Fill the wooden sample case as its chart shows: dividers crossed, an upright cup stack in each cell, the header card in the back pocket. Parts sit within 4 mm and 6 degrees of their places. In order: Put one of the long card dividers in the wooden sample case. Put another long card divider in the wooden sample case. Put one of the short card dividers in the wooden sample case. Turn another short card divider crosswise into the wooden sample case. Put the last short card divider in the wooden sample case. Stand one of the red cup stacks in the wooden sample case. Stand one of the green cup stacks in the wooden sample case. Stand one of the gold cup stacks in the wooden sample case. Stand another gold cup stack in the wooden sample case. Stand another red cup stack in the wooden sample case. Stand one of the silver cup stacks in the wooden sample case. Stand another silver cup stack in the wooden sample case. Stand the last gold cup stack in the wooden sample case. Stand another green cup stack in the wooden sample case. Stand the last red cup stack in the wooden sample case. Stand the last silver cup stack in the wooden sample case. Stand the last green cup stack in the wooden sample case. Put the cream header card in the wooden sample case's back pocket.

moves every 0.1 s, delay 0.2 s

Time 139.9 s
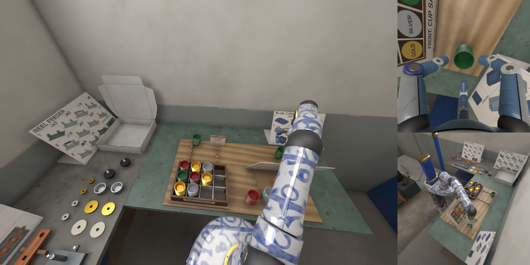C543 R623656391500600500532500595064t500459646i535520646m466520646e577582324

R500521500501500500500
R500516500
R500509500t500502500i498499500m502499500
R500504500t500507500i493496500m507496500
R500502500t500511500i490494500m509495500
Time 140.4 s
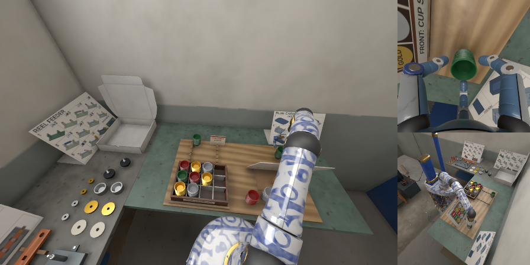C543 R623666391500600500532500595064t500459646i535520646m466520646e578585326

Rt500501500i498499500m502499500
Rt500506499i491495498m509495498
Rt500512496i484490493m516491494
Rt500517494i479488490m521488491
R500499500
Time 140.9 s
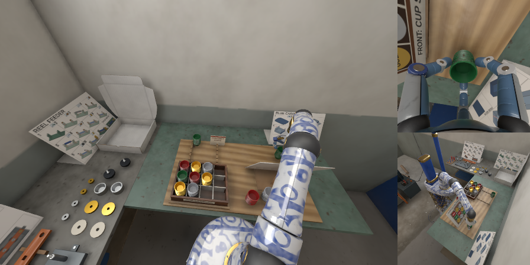C543 R623667391500600500532500595049t500466646i528516646m472516646e578585326

R500494500i481489492
R499487499t500515495
R497474498
R492462496
R483447491
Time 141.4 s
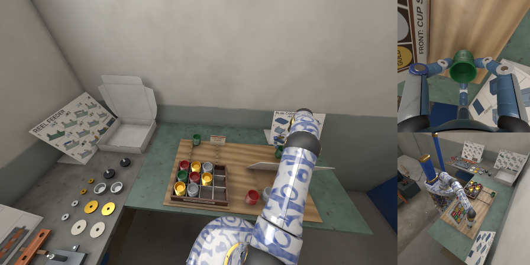C543 R623665391500600501532499595045t500468645i526515645m474515645e578584325

R472436485
R459430477
R449431472499500501500
R442441469
R439453468
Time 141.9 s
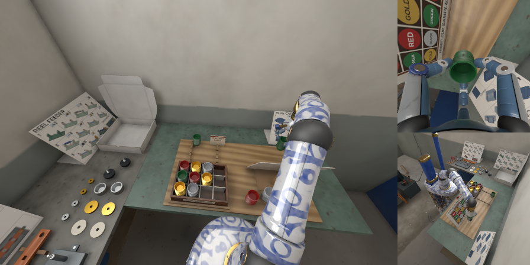C543 R612637385501600501532499595045t500468645i526515645m474515645e568563316

R438469467499500501500
R437481466
R438491466
R438497467
R437500468499500502500
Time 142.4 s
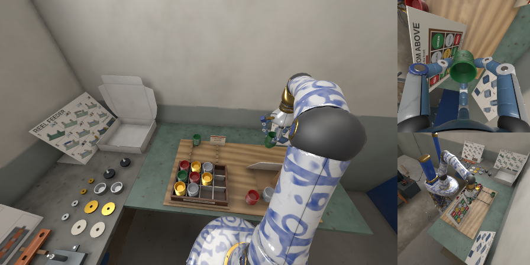C543 R578615367501600501532498595045t500468645i526515645m474515645e547539288

R437500467
R437500467
R438501467
R438505467
R438512467
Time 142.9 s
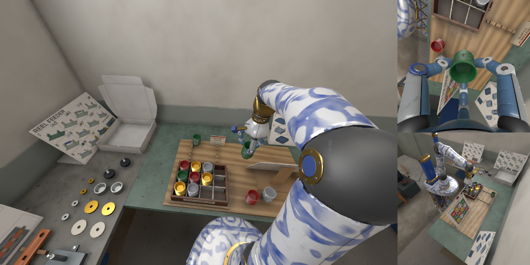C543 R549615351500600502532499595045t500468645i526515645m474515645e540534271

R440524469
R445537472
R455551477
R465560482
R477557488
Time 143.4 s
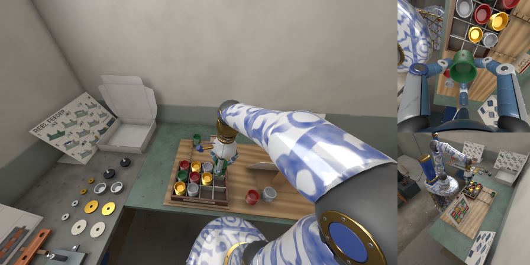C543 R518624335500600501532499595045t500468645i526515645m474515645e537533260

R488547493
R495533497
R498521499
R499509500
hold
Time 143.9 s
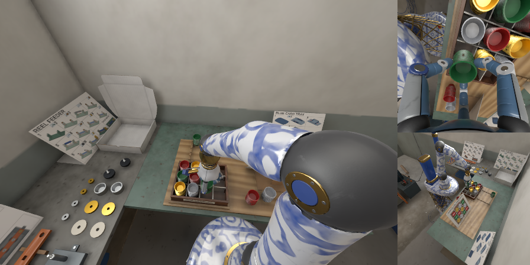C543 R507650329499600500532500595045t500468645i526515645m474515645e534534273

hold
hold
hold
R500503500
R501508500
R500514501
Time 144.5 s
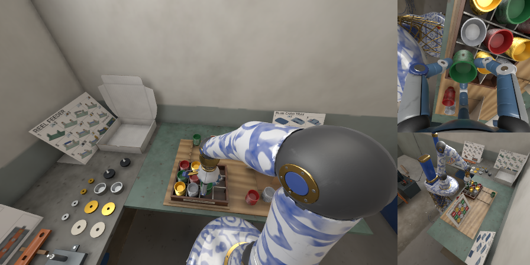C543 R507652329499600501532500595045t500468645i526515645m474515645e533535275

R500519501
R500522501
R500522500
R500516500
R500509500t500512497i485492495m515492494
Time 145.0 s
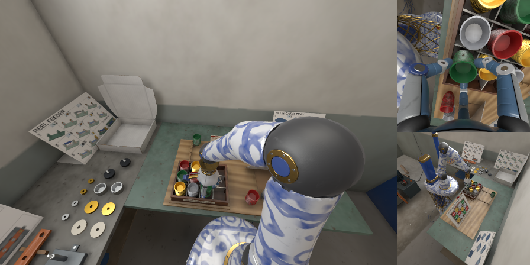C543 R507660330499600500532500595045t500468645i526515645m474515645e532536281

R500504500t500504499i495497499m505497499
R500502500t500499500i501500500m499500500
Rt500499500i501500500m499500500
Rt500498500i501501500m499501500
Rt500498500i501501500m498501500
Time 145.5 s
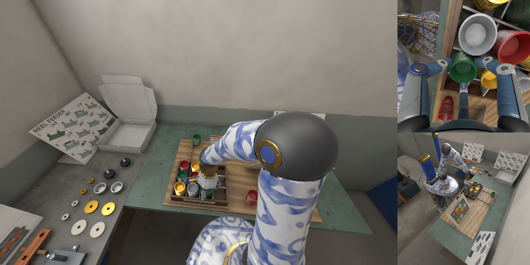C543 R507665330499600501532500595049t500466646i528516646m473516646e531538286

Rt500498500i501501500
hold
Rt500500499
R500499500
R500495500t500500501i502501500m498501500
R500489500t500499501m497502500
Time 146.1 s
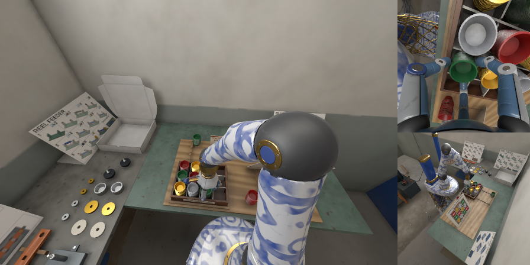C543 R507665330499600501532500595053t500464646i529517646m471517646e531538286

R502480500500501500500t500498501i502501500
R506474499t500497500i503502500m497502500
R515478498500503500500t500496500i504502500m497502500
R524486497499506499500
R537493496499509499500
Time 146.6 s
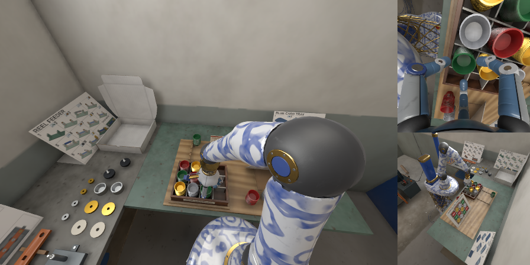C543 R509657329499600501533500595060t500462646i532519646m467519646e534535276

R547497495500510500500
R557500493500512500500
R562500493499514499500
R563500493499515499500
R559500492500514499500
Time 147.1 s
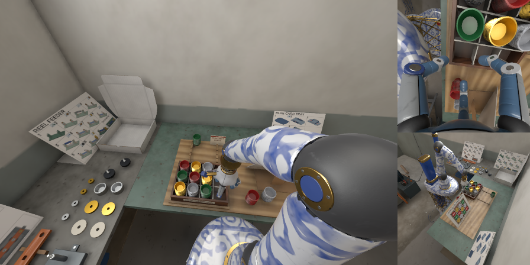C543 R528654327498600501547500588064t500460646i535520646m466520646e537534270

R550500494500511498500
R540500496500509498500
R528501497499506498500
R517501498499504499500
R507500499
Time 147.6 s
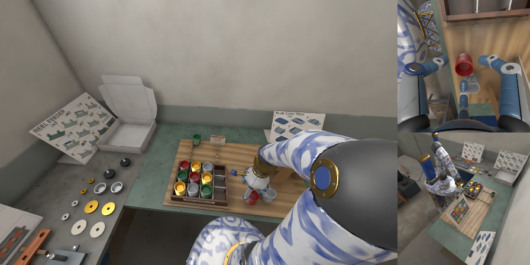C543 R556654324499600501565500576064t500460646i535520646m465520646e541534268

hold
hold
hold
hold
R501503500
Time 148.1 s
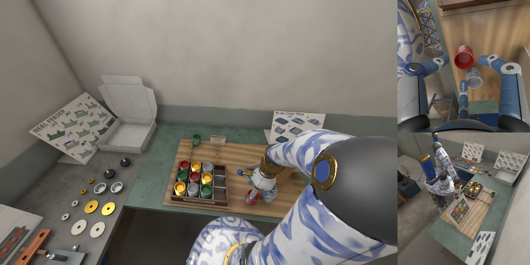C543 R561654323500600500568500574064t500460646i535520646m465520646e542534269

R501507500
R502513500
R501519500
R501522500
R501521500
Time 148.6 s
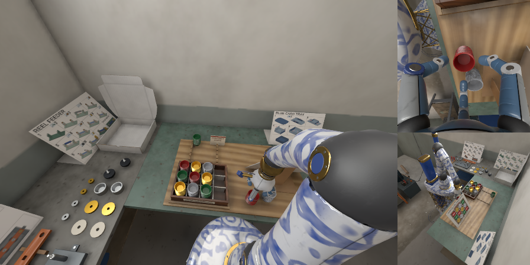C543 R561658324500600500568500574064t500460646i535520646m465520646e543534272

R500515500
R500508500t500502500i498499500m502499500
R500504500t500508500i493496500m507496500
Rt500506500i496498500m504498500
Rt500505499i493496499m506496499
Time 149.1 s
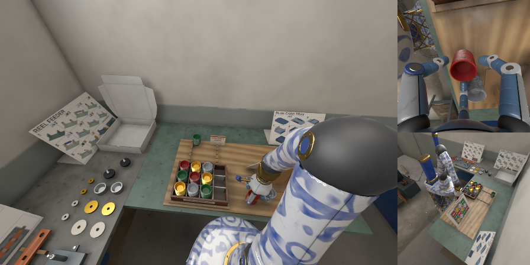C543 R561666324500600500568500574062t500461646i534519646m466519646e545536281

Rt500501500i499500500m501500500
Rt500504501i496498501m503498501
R500500500i501501501
Rt500499500m504498500
R500495500t500506498i492495497m507496497
R500487500t500513495i483490493m515491493
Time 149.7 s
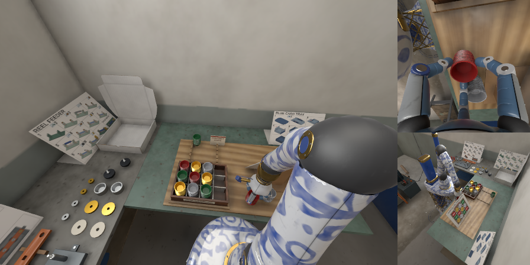C543 R561666324500600500568500574050t500468647i529517647m472516647e545536281

R498475500t500519493i477487490m520488491
R496467500i479488491
R487467501
R477473503500500500500i480487491
R463484505m519488491
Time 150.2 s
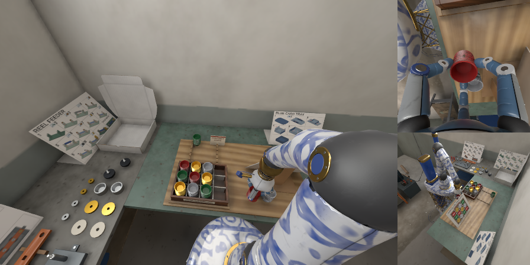C543 R560655324500600500568500574045t500469646i526516646m474515646e542534272

R451493506
R444498507500500501500
R443500507
R451501506
R462502505
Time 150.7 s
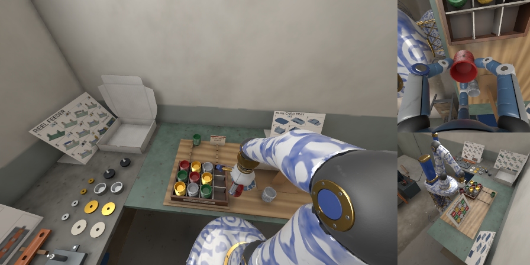C543 R537649326501600500568499574045t500469646i526516646m474515646e538533264

R477505503
R488508502
R495506501
hold
hold
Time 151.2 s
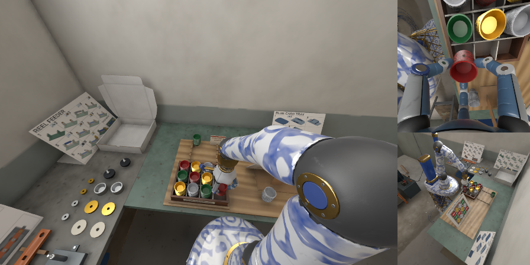C543 R523652328500600500568500574045t500469646i526516646m474515646e536534269

hold
hold
R500503500
R500507500i481486491m519487491
R501514500
R501520500
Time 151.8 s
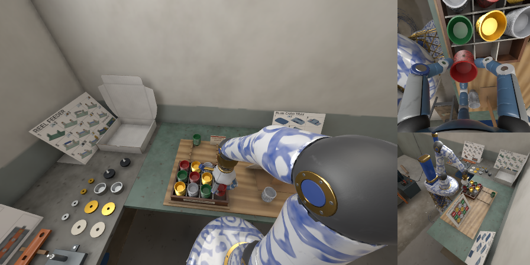C543 R523652328499600500568500574045t500469646i526516646m474515646e536534270

R500523500
R500522500
R500516500
R500509500t500513495i485490494m514490494
R500504500t500505499i495496499m505497499
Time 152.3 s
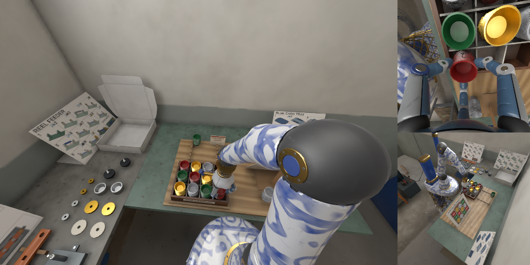C543 R523663328499600500568500574045t500469646i527515646m474515646e536536281

R501502499t500499500i501500500m499500500
Rt500499500i501501500m499501500
Rt500499500i501501500m499501500
Rt500498500i501501500m498501500
Rt500497500i503502500m497501500
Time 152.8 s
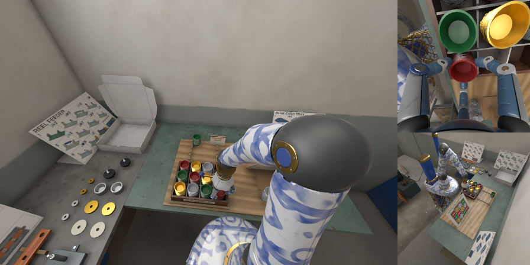C543 R523665328499600500568500574050t500467646i529517646m472516646e535536282

Rt500497500
Ri502501500m498501500
R500499500
R500494500t500499500i501500500m499501500
R500486500m499501500
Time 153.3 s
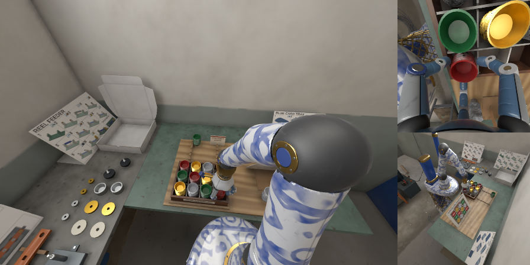C543 R523665328499600500568500574056t500463647i531518646m469517646e536536282

R502476500
R507469500501499500500t500497500i503502500m497502500
R518473499501498500500m497502500
R530482498501497500500
R545492498501495500500
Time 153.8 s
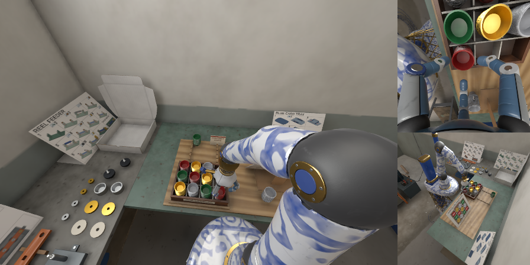C543 R525655328499600502567499574061t500461647i533519646m467519646e536534272

R558497497502494499500
R567500496503493498500
R571500496504493498500
R569500497504493498500
R565501497503494498500
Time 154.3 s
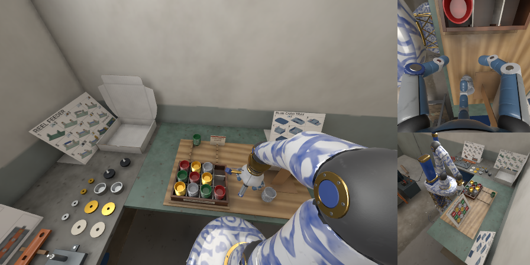C543 R556651327499600507558495581064t500460647i535520646m465520646e540533265

R553501497502495497500
R540502498502496497500
R525505499
R513508500500499499500
R505506501
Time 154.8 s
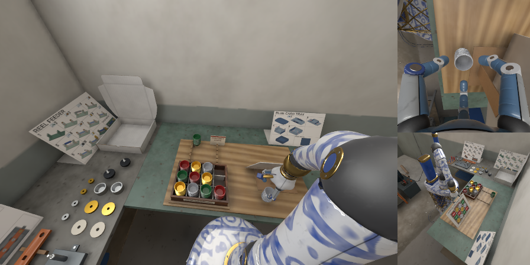C543 R580652325500599511551491585064t500460647i535520646m465520646e545534269

hold
hold
R500500500
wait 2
R500503500
R500507501
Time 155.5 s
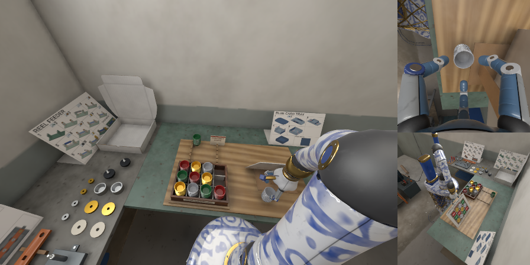C543 R582654326501599510551491586064t500460647i535520646m465520646e546534273

R500514501
R499519502
R500522502
R500521502
R500515501
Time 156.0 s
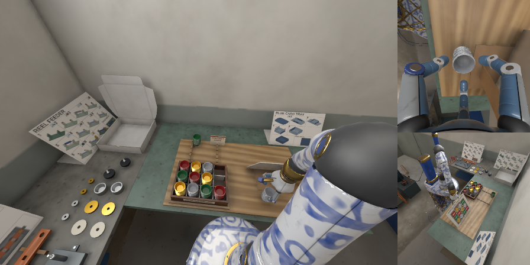C543 R582660326501599510551491586064t500460647i535520646m465520646e548536277

R500509501t500503500i498499500m502499500
R500504501t500508500i493496500m507496500
R500502500t500503500i499499500m501499500
Rt500505499i493496499m507496499
Rt500502500i498499500m501499500
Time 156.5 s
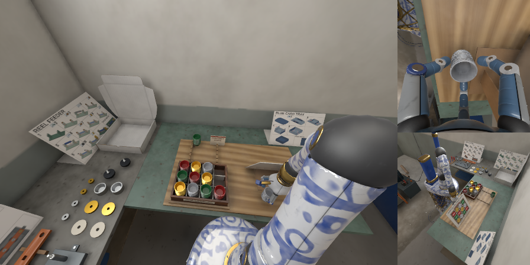C543 R582667327501599510551491586054t500465647i531518646m469518646e551538284

Rt500504500i496498500m503498500
Rt500499501i501500501m503498501
R500499500t500499500
R500495500t500505499i494497499m504498499
R500489499t500513496i485492494m512493495
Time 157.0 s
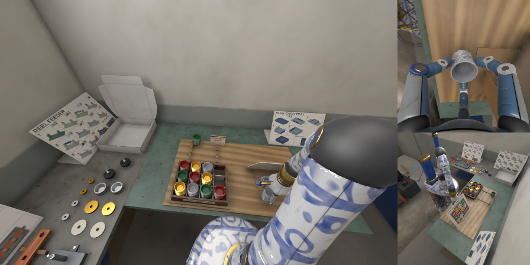C543 R582666327501599510551491586050t500467647i529517647m472516647e551538284

R499478498t500518494i477487490m520489491
R497468497t500517494m520489491
R490467499500501500500m520489491
R482472503500503500500
R470482508500505500500
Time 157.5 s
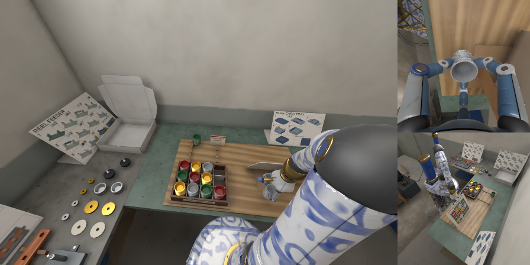C543 R581656326501599511551490586045t500469646i527516646m474515646e547535276

R460491512499506500500
R449497516499508501500
R442499520500509501500
R438499521501510501500
R438499521501510501500
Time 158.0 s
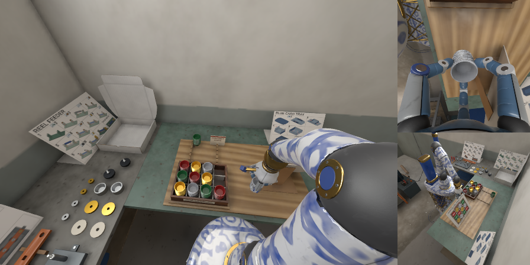C543 R558649333503599510561490578045t500469646i527516646m474515646e541533267

R442500519500509501500
R447501517500508501500
R458501514500506501500
R469502511501505501500
R481505507
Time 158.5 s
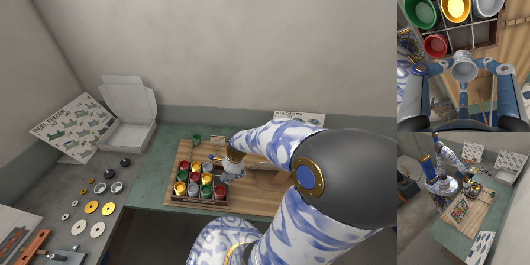C543 R531649341504599510572490569045t500469646i527516646m474515646e537534272

R490507503
R497505501500500501500
R499502500
hold
R500500500
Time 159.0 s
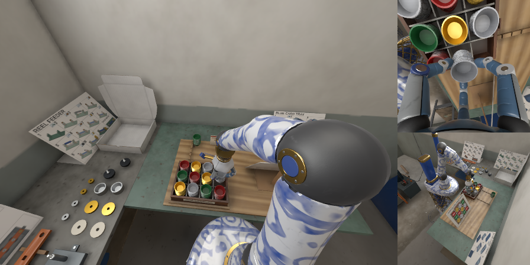C543 R524652344504599510575491566045t500469646i527516646m474515646e535535278

hold
Rt500517494i480486491m520490491
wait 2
R500502500
R500504500
R501509500
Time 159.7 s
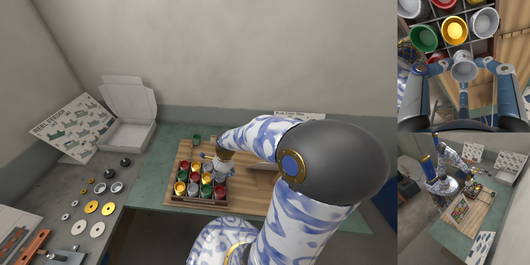C543 R524652344503599510574491566045t500469646i527515646m475515646e535535278

R501513500
R501518500
R500520500500501501500
R500519500
R500516500
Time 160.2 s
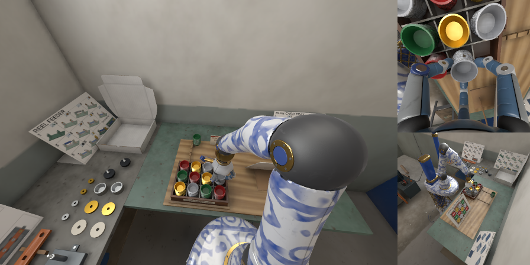C543 R524659344503599510575491566045t500469646i527515646m475515646e535536282

R500510500
R500506500t500513495i484490494m515492494
Rt500504499i494497499m505497499
R500501500t500499500i501500500m499500500
Rt500499500i501500500m499501500
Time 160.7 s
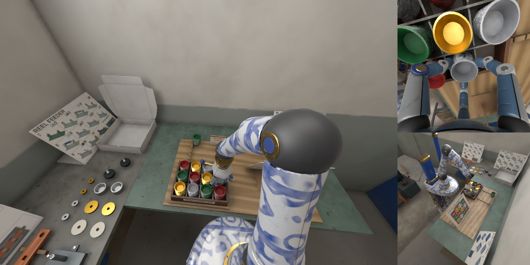C543 R524665344502599510575492566045t500469646i527516646m475515646e534538288

R500501499t500498500i501500500m499501500
Rt500498500i501500500m498501500
Rt500496500i503502500m497502500
hold
Rm497501500
Rm498501500
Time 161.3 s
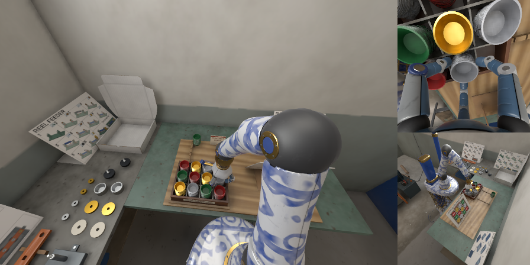C543 R524665344502599510575492566053t500465646i530517647m471517646e534539288

R500498500m498501500
R500493500
R500486501t500499500
R500477502
R498472506t500497500i503502500m497502500
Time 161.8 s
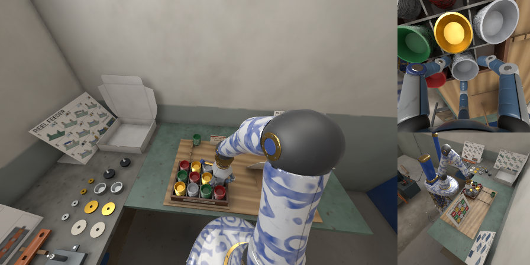C543 R524663344502599510575492565058t500463646i532519647m468519646e534538287

R494475514t500497500
R490482525501500500500i502501500
R486492537501499501500
R482497547
R478500555502500502500
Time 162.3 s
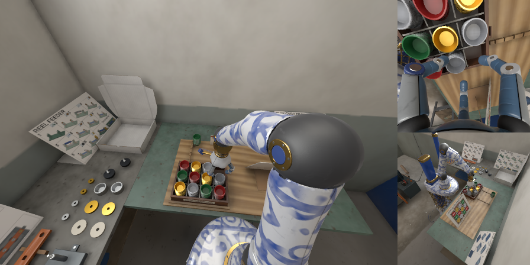C543 R520652354502599511575491566064t500460646i535520647m465520646e534538286

R476500560
R475500562503500502500
R475501563503499502500
R475500563503499502500
R476500562503500502500
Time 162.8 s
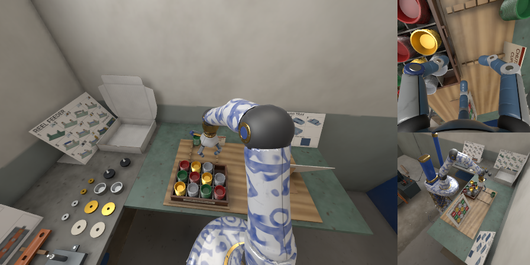C543 R508652384499599513575492566065t500460646i535520647m465520646e529550308

R477500557503500502500
R480501549503500502500
R484501539503499502500
R488502529
R493505518
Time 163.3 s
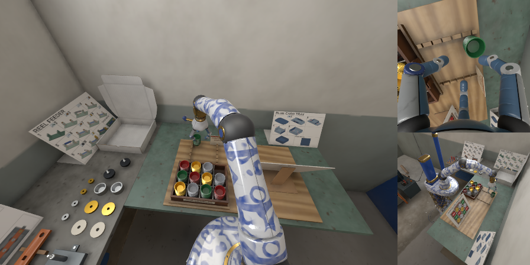C543 R497652411496599515575493566065t500460646i535520647m465520646e523569326

R497508510
hold
R500501501
hold
R500500500
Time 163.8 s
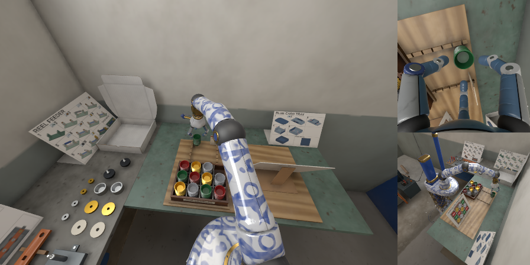C543 R495654416496599516575492566065t500460646i535520647m465520646e522576330

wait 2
R500503500
R500507501
R500514502
R499520503
R499523503
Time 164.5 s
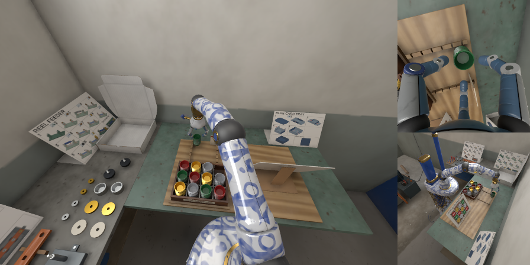C543 R495656417496599517575492566065t500460646i535520647m465520646e521577331

R499522503
R500516502
R500509502t500502500i497498500m502499500
R500504501t500508500i492496500m507496500
R500502501t500511500i491495500m510494500
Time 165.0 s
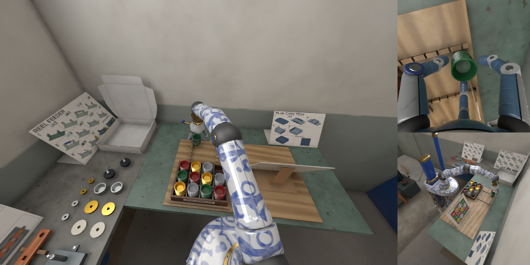C543 R495666418496599516575492566065t500460646i535520647m465520646e521582333

Rt500504499i494497498m505497499
R500500500t500501500i499499500m500500501
Rt500506499i493496498m506496499
Rt500513497i485491495m515491495
R500499500t500518493i478487490m523487490
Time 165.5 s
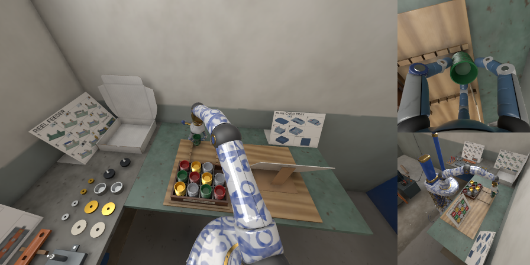C543 R495667419495599517575492566050t500467646i528516646m471517647e521583333

R500494500m522487490
R501487498
R503476493
R507466487t500516494
R512458477e514460478
